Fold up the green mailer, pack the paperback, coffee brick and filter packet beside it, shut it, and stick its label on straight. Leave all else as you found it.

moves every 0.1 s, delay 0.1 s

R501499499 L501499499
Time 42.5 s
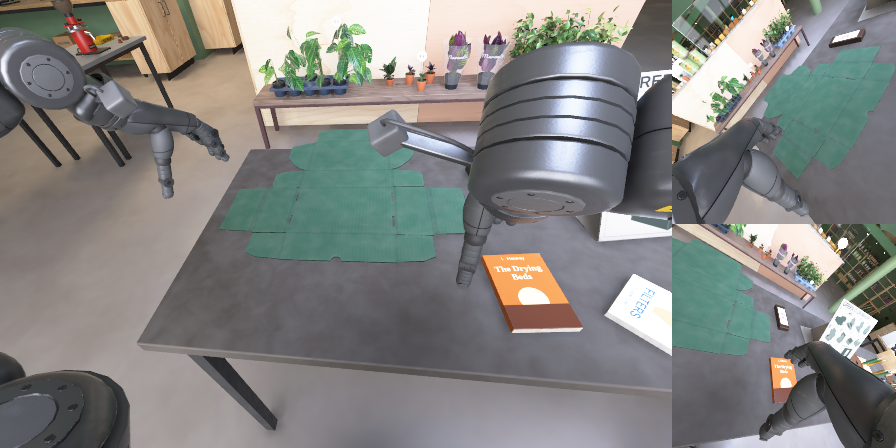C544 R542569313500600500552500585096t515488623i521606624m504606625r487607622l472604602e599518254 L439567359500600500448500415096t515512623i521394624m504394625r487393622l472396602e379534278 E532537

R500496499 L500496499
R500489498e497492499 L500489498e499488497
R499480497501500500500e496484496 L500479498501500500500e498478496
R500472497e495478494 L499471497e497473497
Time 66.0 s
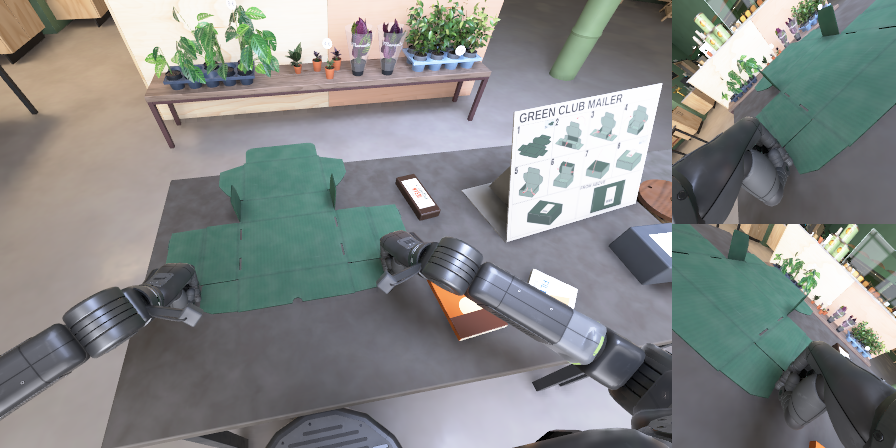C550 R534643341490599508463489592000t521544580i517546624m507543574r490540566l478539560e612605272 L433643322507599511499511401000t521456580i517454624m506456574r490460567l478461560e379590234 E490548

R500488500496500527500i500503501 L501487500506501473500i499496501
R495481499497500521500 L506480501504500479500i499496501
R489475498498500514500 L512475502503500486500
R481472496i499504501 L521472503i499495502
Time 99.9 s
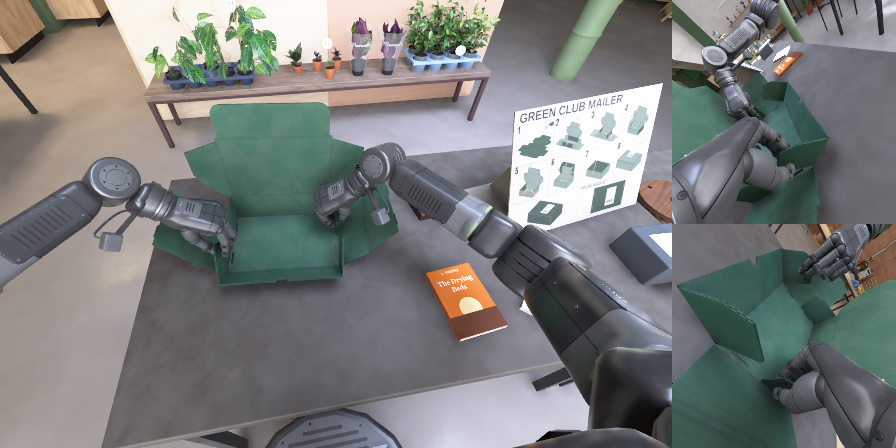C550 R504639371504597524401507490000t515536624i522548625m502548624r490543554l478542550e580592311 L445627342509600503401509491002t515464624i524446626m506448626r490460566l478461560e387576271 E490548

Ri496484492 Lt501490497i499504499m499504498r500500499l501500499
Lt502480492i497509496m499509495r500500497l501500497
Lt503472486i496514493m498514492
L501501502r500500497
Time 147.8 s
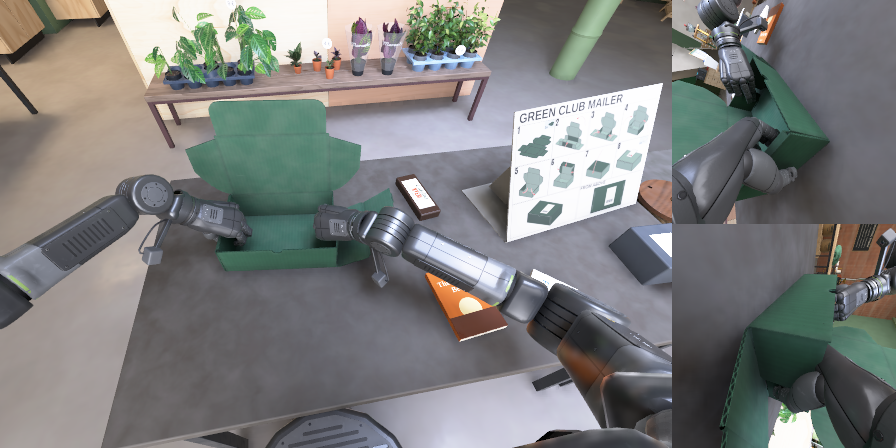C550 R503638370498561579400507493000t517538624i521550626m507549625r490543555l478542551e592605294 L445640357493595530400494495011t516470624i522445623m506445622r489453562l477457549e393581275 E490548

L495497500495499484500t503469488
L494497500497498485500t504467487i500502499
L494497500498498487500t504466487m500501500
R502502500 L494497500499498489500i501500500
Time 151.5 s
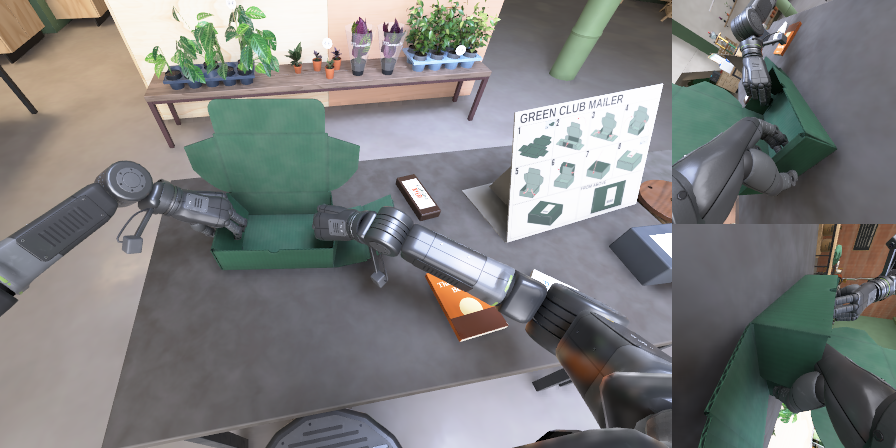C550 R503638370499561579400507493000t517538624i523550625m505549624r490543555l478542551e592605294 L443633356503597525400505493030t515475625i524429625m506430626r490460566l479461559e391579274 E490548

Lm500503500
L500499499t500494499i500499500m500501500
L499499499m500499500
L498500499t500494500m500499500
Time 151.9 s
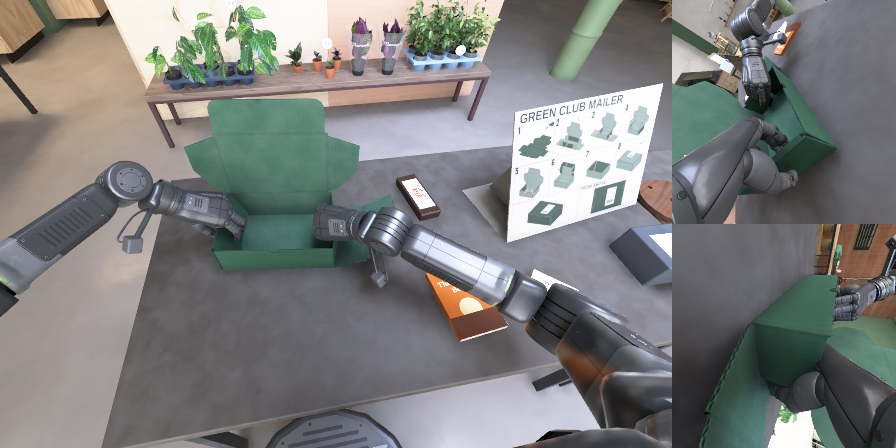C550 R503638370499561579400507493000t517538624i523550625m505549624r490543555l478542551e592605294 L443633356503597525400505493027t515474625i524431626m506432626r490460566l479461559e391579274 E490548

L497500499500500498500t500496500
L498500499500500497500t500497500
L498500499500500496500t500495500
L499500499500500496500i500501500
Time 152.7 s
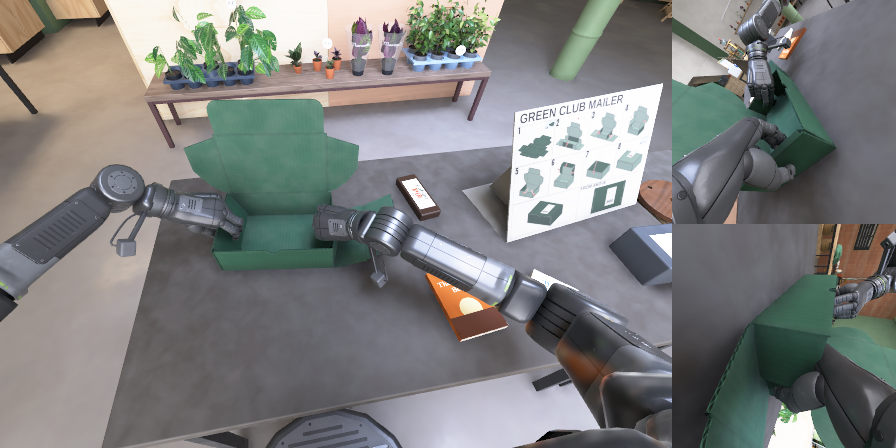C550 R503638370499561579400507493000t517538624i523550625m505549624r490543555l478542551e592605294 L442633356510596525401512493020t515465624i524429625m506430626r490459565l479461559e391581273 E490548

L501500500i499509498r500500497
Lt502479491i500505499m500508497r500500497l501499497
Lt502479491i500505499m500508497
Lt502479491i500506499m500509497r500500497l500500498
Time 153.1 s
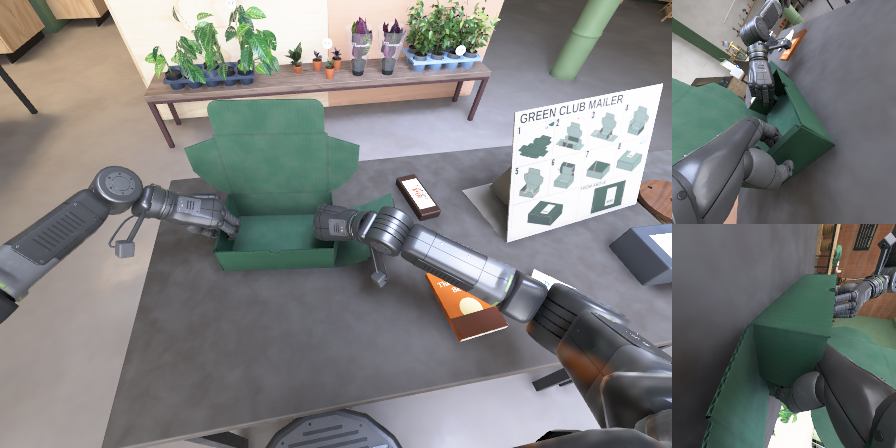C550 R503638370498561579400507493000t517538624i523550625m505549624r490543555l478542551e593605294 L441634356512596525401514493006t516459622i522438623m506438623r490459562l479461556e391582273 E490548

Lt502479490i499507498m500510496l500500498
Li499508498m499511496r500499497l500500498
Rt504530486i497485493 Lt501479490i499509497m499512495l500499498
L502500499500500502500m499511496r499499497l500499498
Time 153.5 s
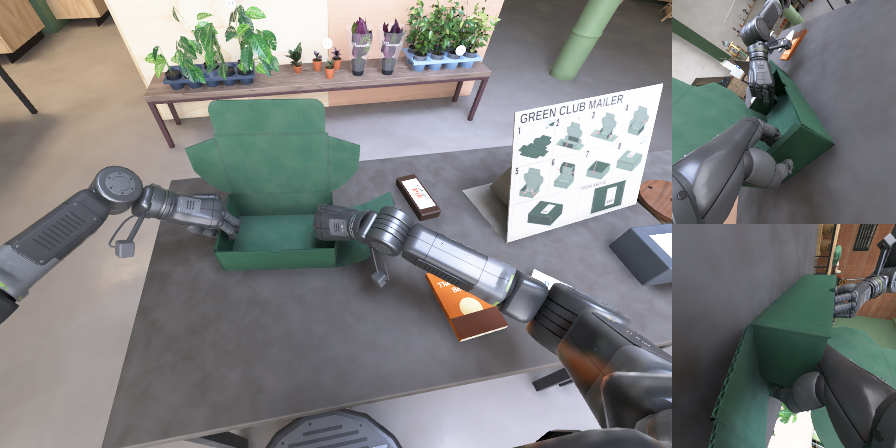C550 R503638370498561579400507493000t517538624i523550625m505549624r490543555l478542551e593605294 L441634356512596525401514493005t516458622i523438624m506437624r490458559l479460553e391582273 E490548

L503504499501501507500
L504508499501502509500
Rt504529486i500486494 L504512499501502508500
L503516499
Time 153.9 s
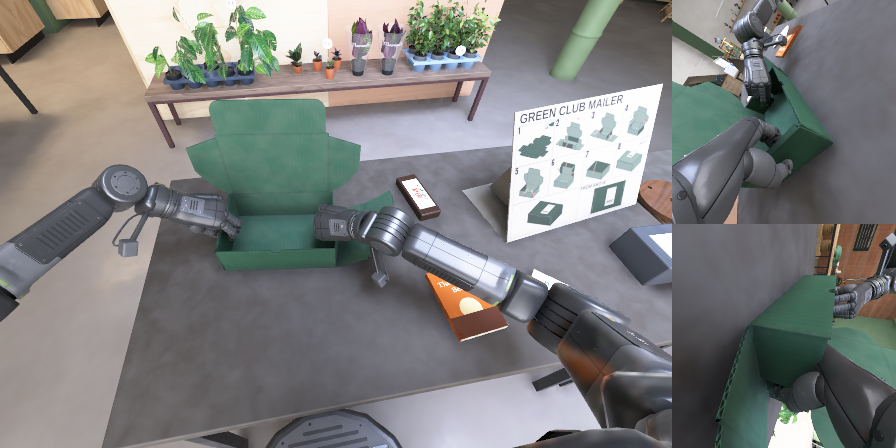C550 R503639370498561579400507493000t517538624i520550625m505549624r490543555l478542551e593605294 L442634357507596526401509494004t515457622i523439624m506439624r490457556l478459551e392581274 E490548

L502519498t503478490r500499500l500499500
Rt503529486i496484493 L502522498
hold
Ri495483492m499486491 L502522498497500502500
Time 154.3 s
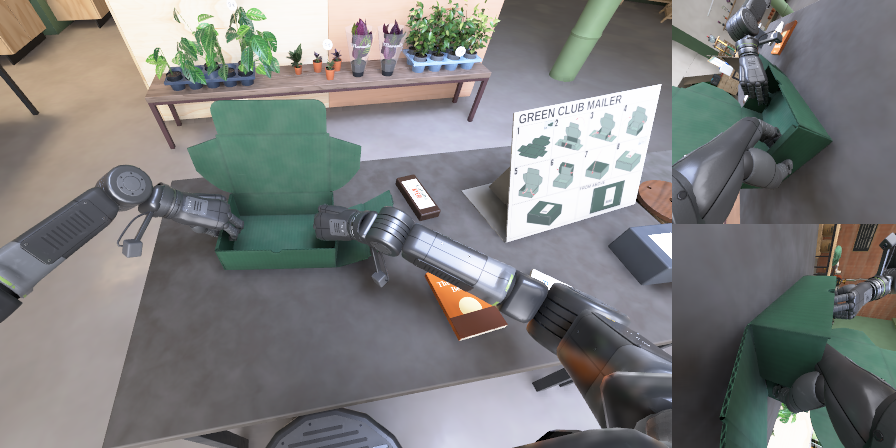C550 R503638371498561579400507493000t517538624i524550626m505549624r490543555l478542551e592605295 L442635358504596528400505495003t515458622i523439623m506439623r490457555l478458551e392581275 E490548

hold
hold
Rt503530486i497485493m498487492
hold
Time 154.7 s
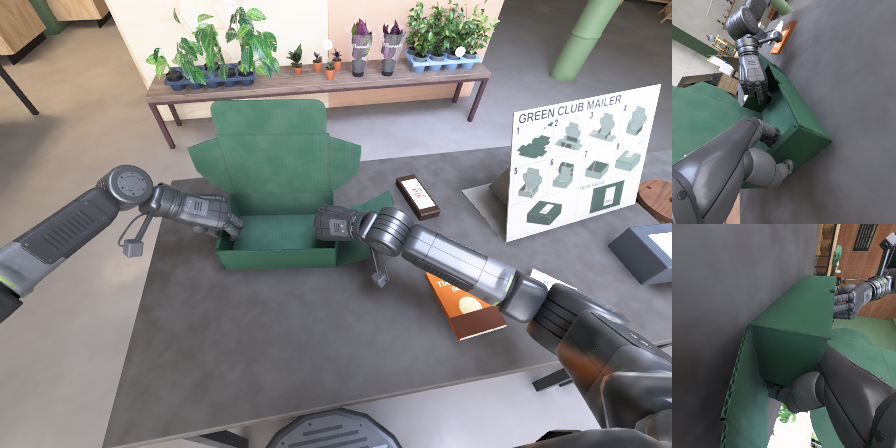C550 R503638371498561579400507493000t517537624i521550625m507549624r490543555l478542551e592605295 L442635358503596528400505495004t515458622i523440623m506439623r490456555l478458551e392581275 E490548

hold
hold
Ri495484492
hold
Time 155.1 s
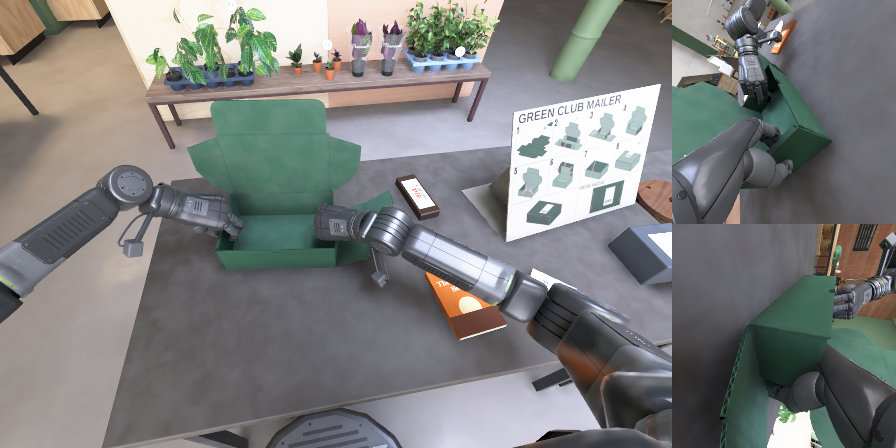C550 R503638371498561579400507493000t518537624i524550625m507549624r490543555l478542551e592605295 L442635358503596528400505495004t515458622i523440623m506439623r490456555l478458551e392581275 E490548

hold
hold
hold
hold
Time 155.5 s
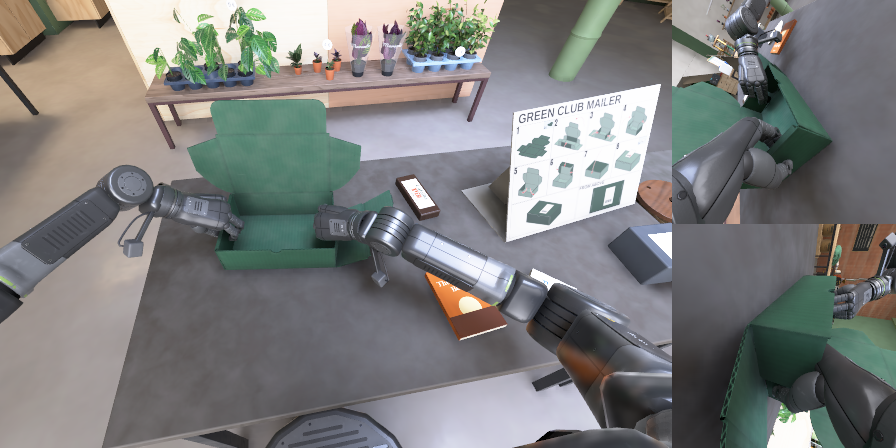C550 R503638371498561579400507493000t518537624i523550625m507549624r490543555l478542551e592605295 L442635358503596528400504495004t515458622i523440623m506439623r490456555l478458551e392581275 E490548

hold
hold
hold
hold
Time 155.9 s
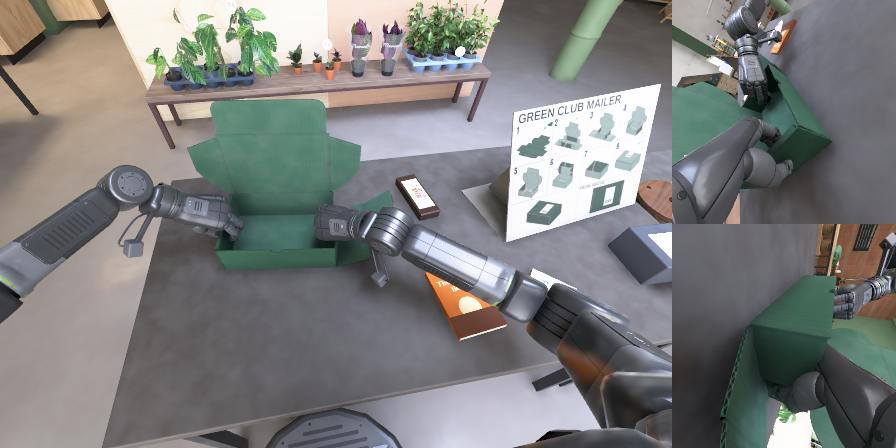C550 R503638371498561579400507493000t518537624i523550625m507549624r490543555l478542551e592605295 L442635358503596528400504495004t515458622i523440623m506439623r490456555l478458551e392581275 E490548

hold
hold
hold
hold
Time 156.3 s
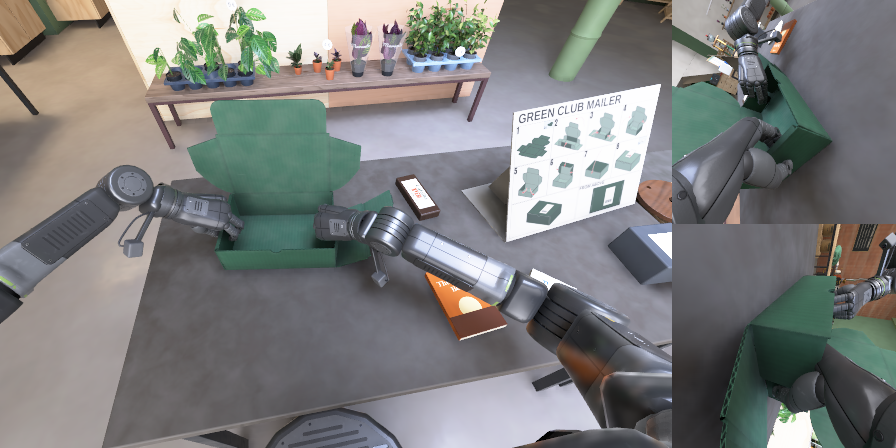C550 R503638371498561579400507493000t518537624i523550625m507549624r490543555l478542551e592605295 L442635358503596528400504495004t515458622i523440623m506439623r490456555l478458551e392581275 E490548

hold
hold
hold
hold
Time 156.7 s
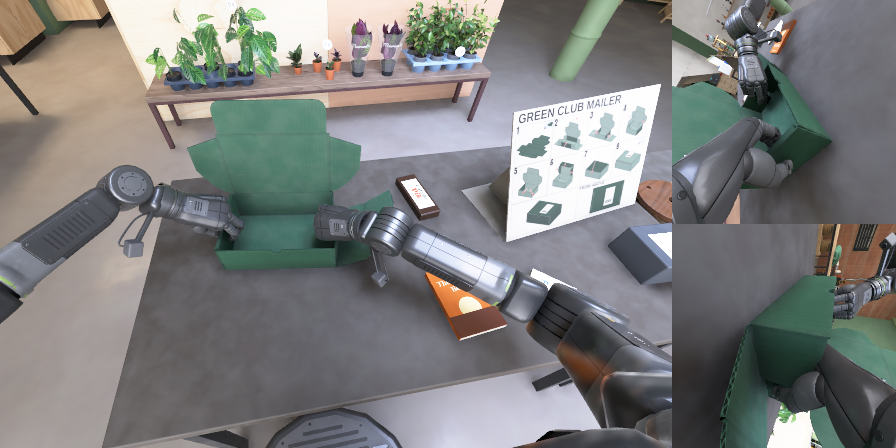C550 R503638371498561579400507493000t518537624i523550625m507549624r490543555l478542551e592605295 L442635358503596528400504495004t515458622i523440623m506439623r490456555l478458551e392581275 E490548

hold
hold
hold
hold
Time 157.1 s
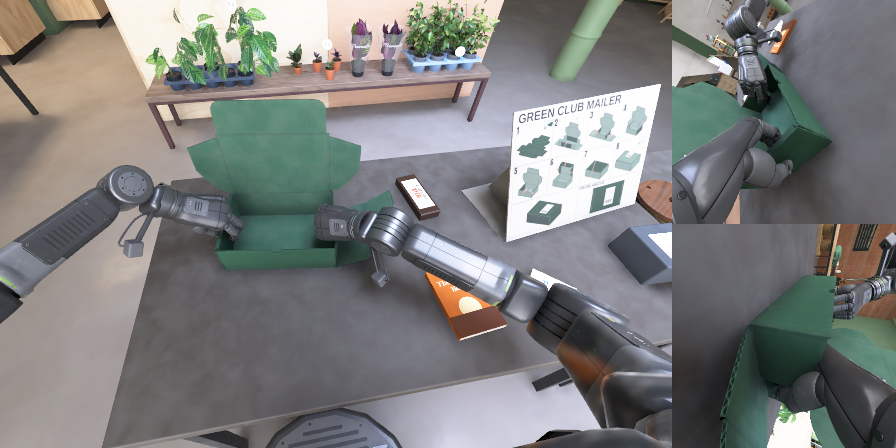C550 R503638371498561579400507493000t518537624i523550625m507549624r490543555l478542551e592605295 L442635358503596528400504495004t515458622i523440623m506439623r490456556l478458551e392581275 E490548

hold
hold
hold
Rm498488493
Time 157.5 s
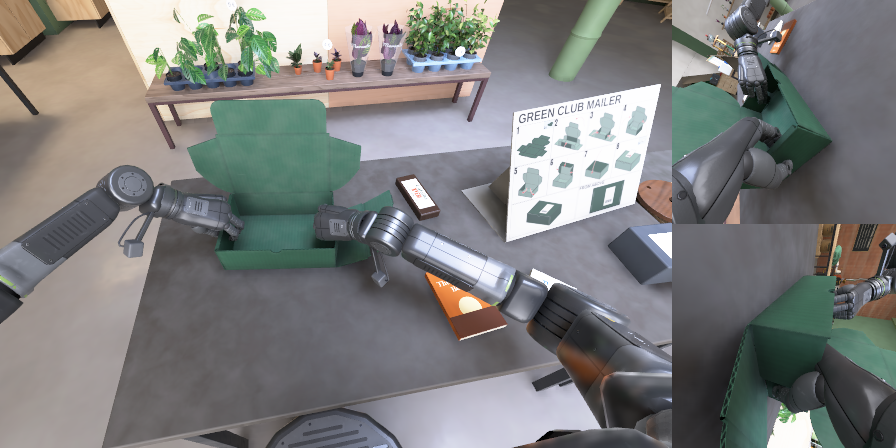C550 R503638371498561579400507493000t518537624i523550625m507549624r490543555l478542551e592605295 L442635358503596528400504495004t515458622i523440623m506439623r490456556l478458551e392581275 E490548

hold
hold
Rm499487492
hold
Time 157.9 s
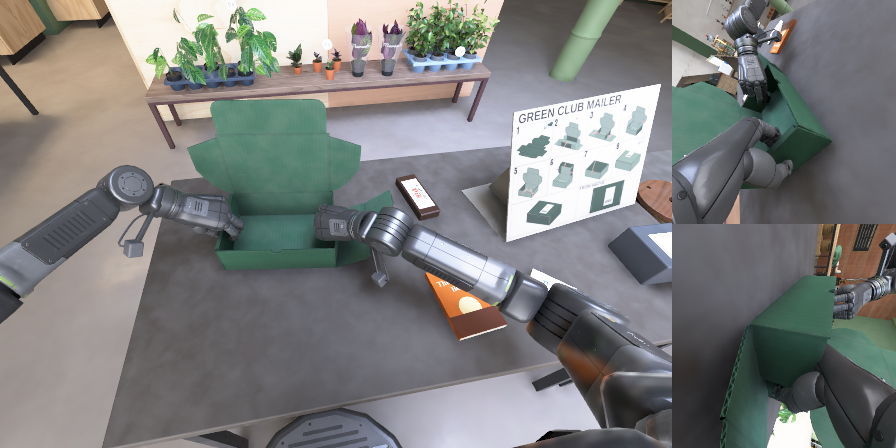C550 R503638371498561579400507493000t517538624i523550625m506549625r490543555l478542551e592605295 L442635358503596528400504495004t515458622i523440623m506439623r490456556l478458551e392581275 E490548

hold
hold
hold
L502519498497500502500t503479491i499506498
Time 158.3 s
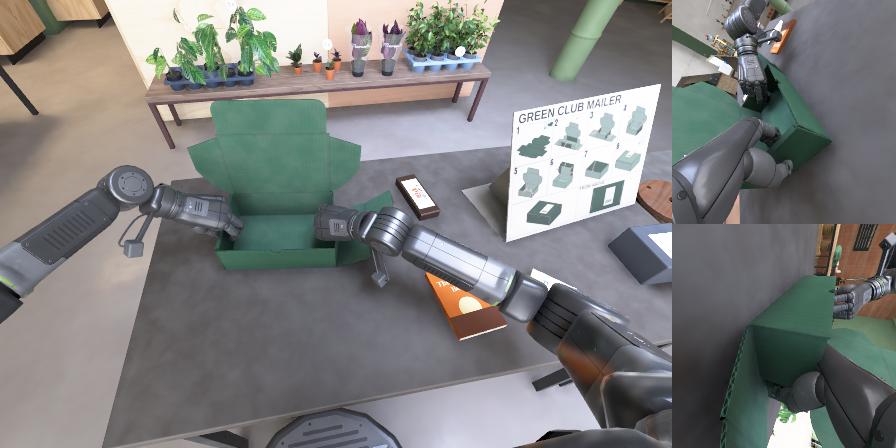C550 R503638371498561579400507493000t517538624i523550625m505549625r490543555l478542551e592605295 L442635358503596528400504495004t515458622i523440623m506439623r490456556l478458551e392581275 E490548

L503517499497500503500t501491496i500503499m500504498
L504514499t500501500i500499500m500500501
L505509499498501503500t500501500m500499500
L504504498t501500500i500497501m500497501
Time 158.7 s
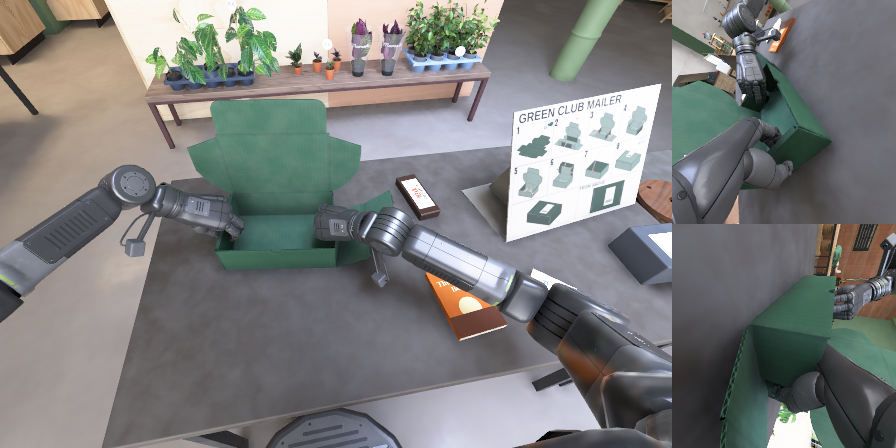C550 R503638371498561579400507493000t517538624i523550625m505549625r490543555l478542551e593605295 L442635358501596528400503495005t515459622i523440623m506440623r490456555l478458551e392581275 E490548

L503499499498500502500t501499499i500497500m500497500
L502498499t501500499i500496500m500495500
Lt501511500i500492501m500493501r500502504l501502502
Lt501514501i501492502r500501504l500501502
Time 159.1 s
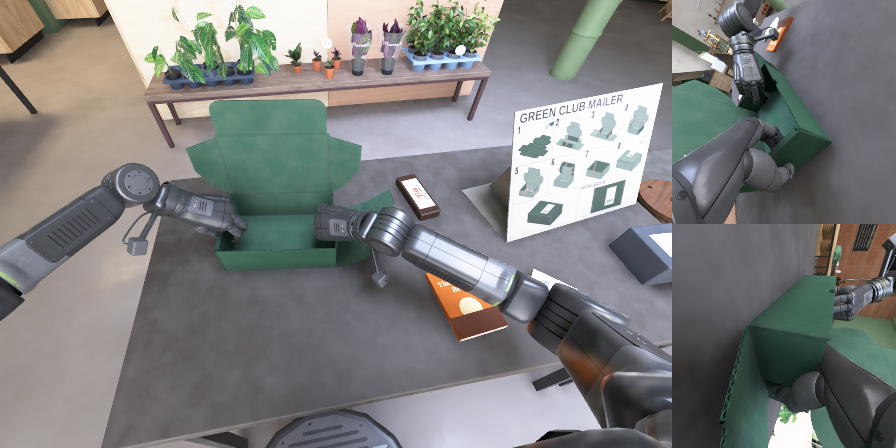C550 R503638370498561579400506493000t517538624i523550625m505549624r490543555l478542551e593605294 L443635356499597526400500495013t514464623i523436623m506436624r490456556l478458551e392580275 E490548

Lt501513501i501495501r500502506l501502505
Lt500506501i501499501r500500504
Lt500501501r500500504
Rt502523490i497487494m500490494 Lr500500503l500500502
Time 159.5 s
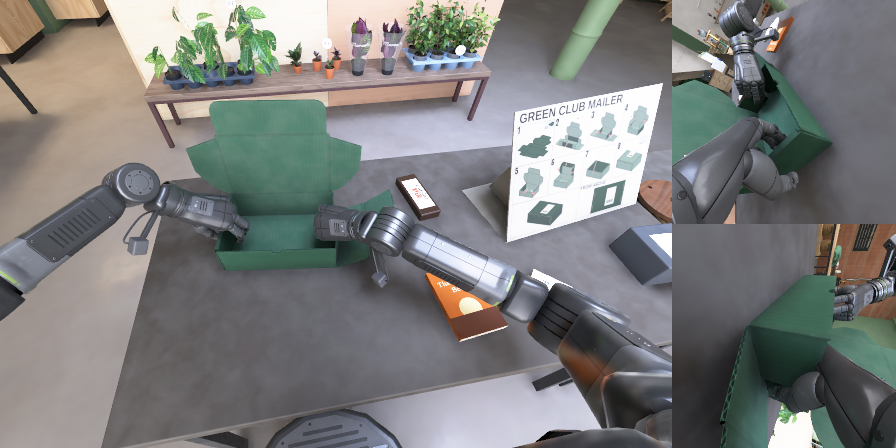C550 R503638370498561579400506493000t517538624i523550625m505549624r490543555l478542551e593605294 L443635356499597526400500495032t515477624i524429625m506431625r490458561l478460555e392580275 E490548

Rt500508497i499496498m500496498 L500503499r500501504l500500502
Rt500499500i500501500m500501500 L501505500r500501504
R501500501t500499500 L501507499r500501505l500500502
R501498499500500500500t500499500i500502500m500502500 L501509499m500499501r500501506
